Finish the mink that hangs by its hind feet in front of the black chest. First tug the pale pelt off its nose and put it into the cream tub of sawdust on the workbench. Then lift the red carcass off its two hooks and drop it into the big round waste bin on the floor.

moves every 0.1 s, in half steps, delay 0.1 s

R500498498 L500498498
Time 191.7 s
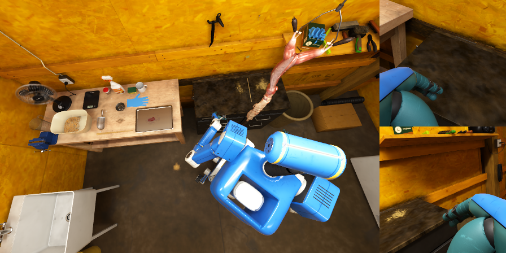C572 R672813327461558572581484557096t515488623i521606624m504606625e655773199 L550813376568566532564468430096t515512623i521394624m504394625e489760274

B500497503
B501491510
L500496498 B502481521
B504471531
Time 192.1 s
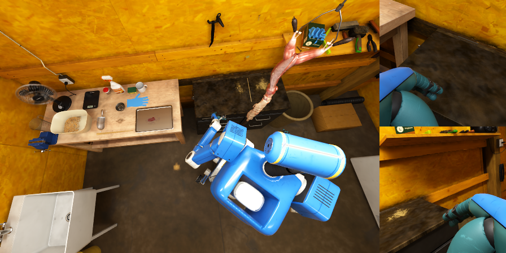C572 R671813328460558571580484558096t515488623i521606624m504606625e657772199 L549814375568566533565467432096t515512623i521394624m504394625e490760272

B505461541
B507452551
B508446558
B510439565
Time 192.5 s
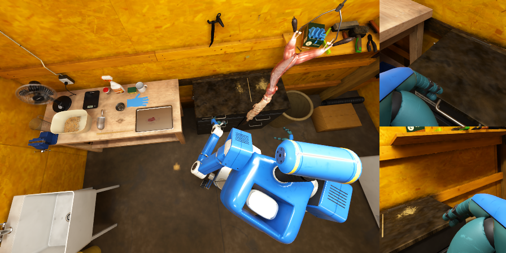C572 R675813331451558565572484568096t515488623i521606624m504606625e676772201 L548813362563566542574467441096t515512623i521394624m504394625e501760254

B511436570
B512432575
B512430577
B512429577
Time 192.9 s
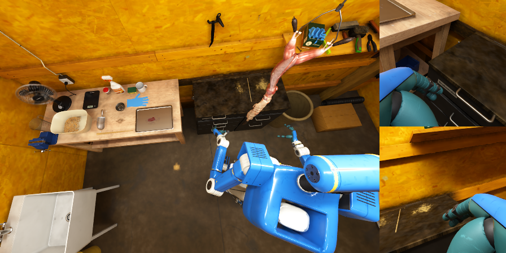C572 R681813339437558552554484583096t515488623i521606624m504606625e714772214 L550813339551566555585468459096t515512623i521394624m504394625e532760221

B512429577
B511433574
B511436570
R498498502 B510442563
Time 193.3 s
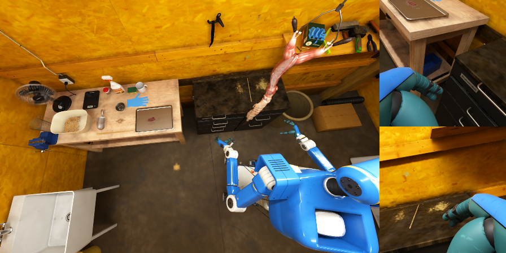C572 R685813346427558537535484592096t515488623i521606624m504606625e743773232 L557813318538566565592468478096t515512623i521394624m504394625e563760200

B508447557
B506455549
B505464540
B504472530
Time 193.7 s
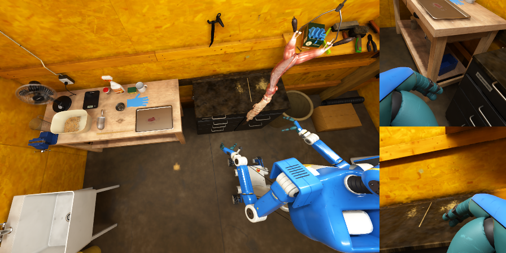C572 R687813353422557526521485597096t515488623i521606624m504606625e760773247 L565813306528566570594468492096t515512623i521394624m504394625e587760189

B502482519
B501492509
hold
hold
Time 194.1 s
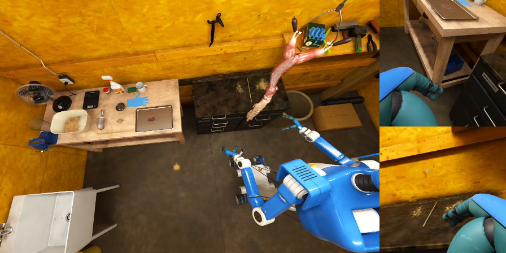C572 R687813354422558523517485597096t515488623i521606624m504606625e764773252 L566813303525566571595468496096t515512623i521394624m504394625e593760188

hold
hold
hold
hold
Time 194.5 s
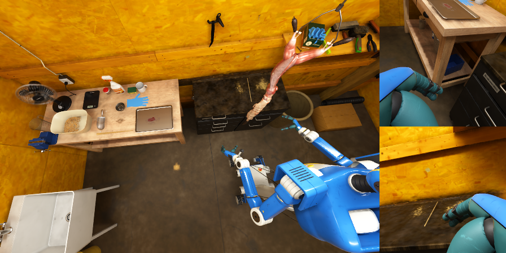C572 R685813354422558523517485597096t515488623i521606624m504606625e764773252 L565813303526566571595468496096t515512623i521394624m504394625e593760188

hold
hold
hold
hold
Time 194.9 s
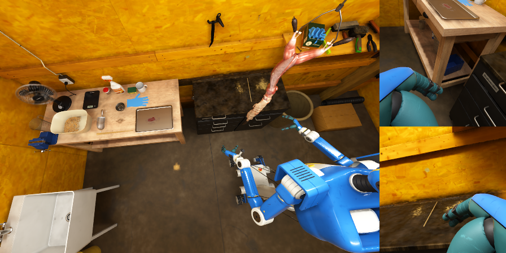C572 R686813354422558523518485597096t515488623i521606624m504606625e764773252 L565813303526566571595468496096t515512623i521394624m504394625e593760188

R509496497500504500500 L507490505t500499500i500501500
R519492495498510500500 L516478513499500504500t500489503i500507502m500504501
R538488490496518501500 L532460528499502506500t500496501i500503501m500505500
R553486486496526501500 L546444540499504508500t500487502i500509502m500504500
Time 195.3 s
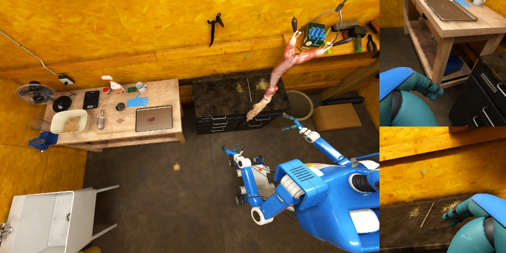C572 R688812354423558526521485597096t515488623i521606624m504606625e763773249 L567811305525567570595469496095t515507625i521398625m504396626e594761188

R567482485496532501500 L558430552500504510500t500477502i499515502m500506500
R572480483496536501500 L562426555500504512500t500504499i500499499m500501500e514538551
R576480484494538501500 L563424559498504512500m500499500e508540562
R576482484494538501500 L563424559498504512500e506540574
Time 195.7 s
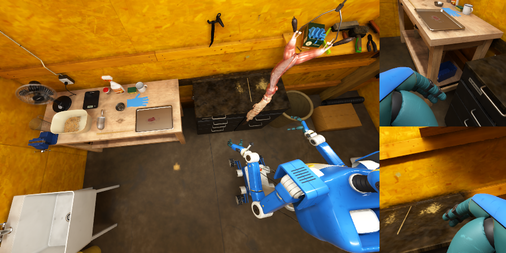C572 R703809351430558542544490589096t515488623i521606624m504606625e753775231 L579796316522569569597477493086t515502625i521402626m504400626e597769198

R573480486494538501500 L563424559498504512500e509540583
R573480486494538501500 L565422559500504512500e511540591
R575480486494538501500e444498460 L563422559500504512500e512536601
R576480484494538501500e462494469 L565422559498504512500e514532610
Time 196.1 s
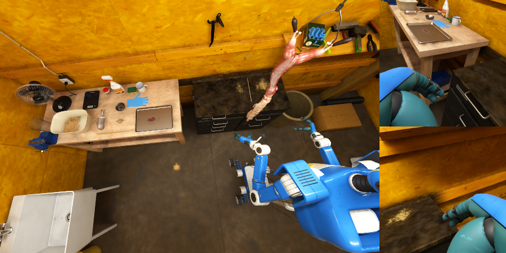C572 R718805349442560555565494576096t515488623i521606624m504606625e740775221 L591782328517571568598484491093t515507624i521400625m504399626e600776215

R576480484494538501500e476494476 L565422559498504512500e515526618
R575480486494538501500e481496483 L567422560498504512500e512518626
R573480488494538501500e488498488 L565424559498504512500e490504634
R573478486496538501500e497498493 L563422559500504512500e490494636
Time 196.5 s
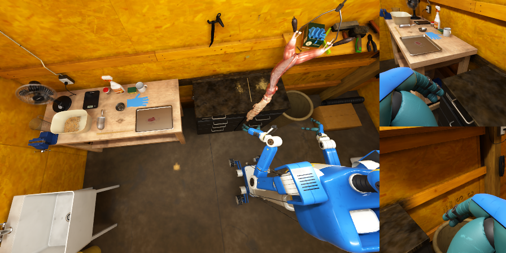C572 R731802347455562564580497560096t515488623i521606624m504606625e737774218 L602770338514573567599491489093t515507624i521400625m504399626e602780233

R567480487496536501500e507498497 L558428554500504512500e504488624
R561480488496532501500e518498503 L553436547498504510500e521486609
R546484491496524501500e519500505 L541450533499504508500
R532490493498516500500e515500505 L527466521
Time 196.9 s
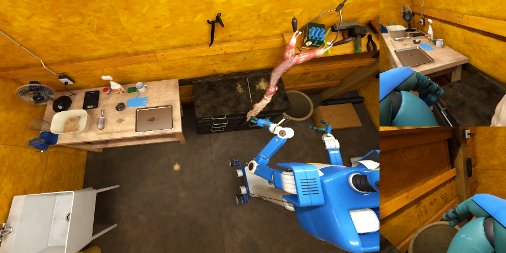C572 R745799345470564571592500539096t515488623i521606624m504606625e740773218 L614756349510574566599499487093t515507624i521400625m504399626e603777261

R515494494498508500500e508500503 L513482508
hold
hold
hold
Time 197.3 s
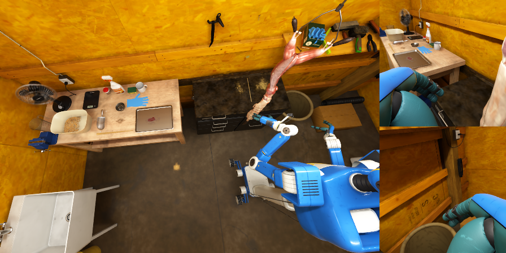C572 R747798345473565571594500535096t515488623i521606624m504606625e741773218 L615754350509574566599500486093t515507624i521400625m504399626e604776264

hold
hold
hold
R500494498 L499496496
hold
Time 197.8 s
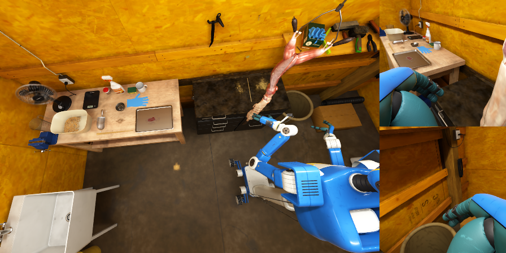C572 R747798345473565571594500535096t515488623i521606624m504606625e741773218 L615754350510574566599500486093t515507624i521400625m504399626e604776264

hold
hold
L503500519496500501500t500495500i500506500m500504500
L507502544491500503500
L513502571486500502500t500495500i500506500m500504500
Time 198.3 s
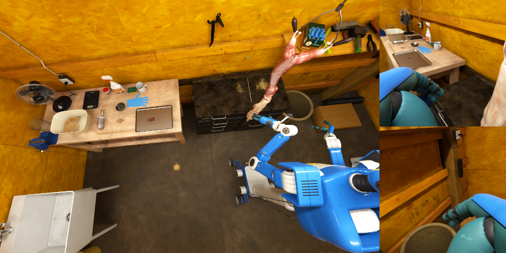C572 R747798345473565571594500535096t515488623i521606624m504606625e741773218 L615754351509575566599500486091t515506624i521401625m504400626e604776264

L515504583484500501500t500495500i500506500m500504500
L514504587484500501500t500495500i500506500m500504500e519464580
L512506585483500503500t500495500i500506500m500504500
L510502575486500502500t500495500i500506500m500505500
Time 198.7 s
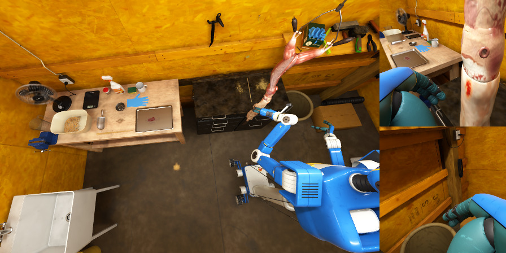C572 R747798345473565571594500535096t515488623i521606624m504606625e741774218 L618756368508582557599500486075t515498624i521411625m504406626e609769282

L509502558489500502500t500495500i500506500m500505500
L505500533t500495500i500506500m500505500
Lt500496500i500505500m500505500
Lt500496500i500505500m500505500
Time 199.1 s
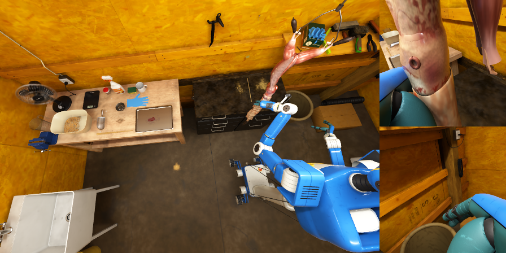C572 R747798345473565571594500535096t515488623i521606624m504606625e741774218 L620757378507586551599500486062t515492624i521418625m504412626e612765289

L499496496500500498500t500496500i500505500m500505500
Lt500496500i500505500m500505500
Lt500496500i500505500m500505500
Lt500496500i500505500m500505500
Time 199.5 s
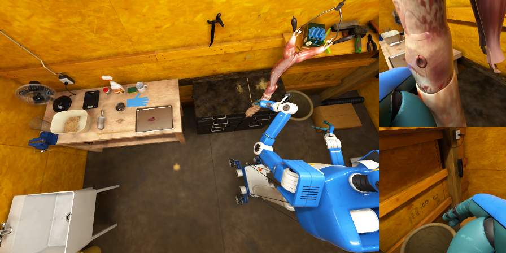C572 R747798345473565571594500535096t515488623i521606624m504606625e741774218 L620757378507586551599500486052t515488624i521425625m504418626e612765289

Lt500496500i500504500m500505500
Lt500496500i500504500m500506500
Lt500496500i500504500m500506500
Lt500496500i500504500m500506500
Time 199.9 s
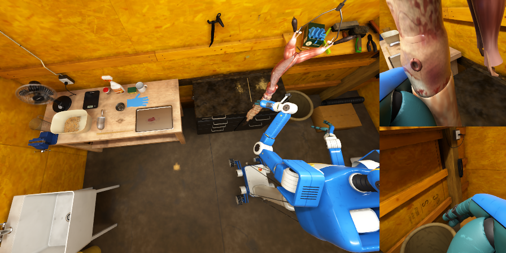C572 R747798345473565571594500535096t515488623i521606624m504606625e741774218 L620757378507586551599500486042t515484624i521429625m504424626e612765289

Lt500495500i500504500m500506500
Lt500495500i500504500m500506500
Lt500495500i500504500m500506500
Lt500495500i500504500m500506499
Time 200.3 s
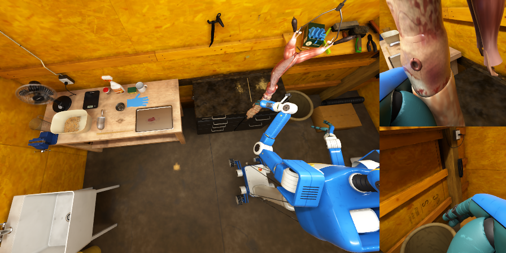C572 R747798345473565571594500535096t515488623i521606624m504606625e741774218 L620757378507586551599500486029t515478624i521435625m504432626e612765289

Lt500495500i500505500m500506499
Lt500495500i500505500m500506500
Lt500495500i500505500m500505500
Lt500495500i500505500m500505500
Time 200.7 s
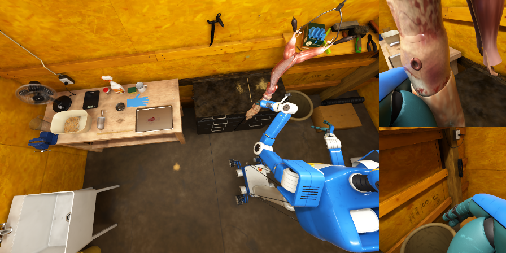C572 R747798345473565571594500535096t515488623i521606624m504606625e741774218 L620757378507586551599500486019t515473625i521440625m504439625e612765289

Lt500495500i500505500m500505500
Lt500494500i500505500m500505500
Lt500494500i500506500m500505500
Lt500494500i500506500m500506500
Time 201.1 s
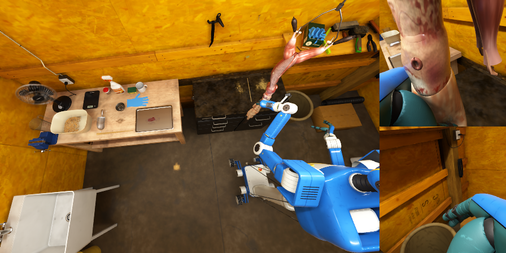C572 R747798345473565571594500535096t515488623i521606624m504606625e741774218 L620757378507586551599500486007t516467625i521446626m504445626e612765289

Lt500494500i500507499m500506500
Lt500493499m500506499
Lt500493498m500503498
Lt502476491i498515493m500508495
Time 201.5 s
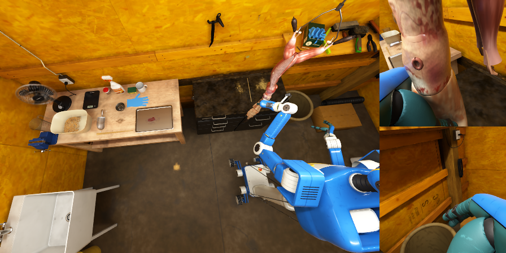C572 R747798345473565571594500535096t515488623i521606624m504606625e741774218 L620757378507586551599500486000t516464626i521449626m504450626e612765289

Lt504463482i497524488m501513493
Lt505457477i495527485m501515492
hold
L498500498
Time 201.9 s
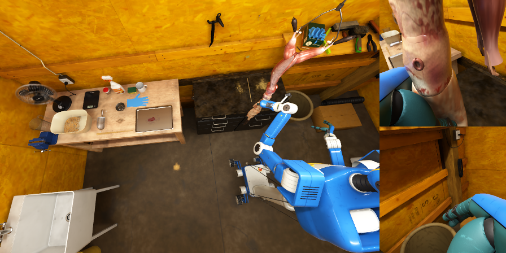C572 R747798345473565571594500535096t515488623i521606624m504606625e741774218 L620757378507586551599500486000t515462625i522451625m504454624e612765289

L498516498494500501500i495528484m501512493
L498536500486500502500t505459477
L500558502477500504500m501513493
L502576502471500503500
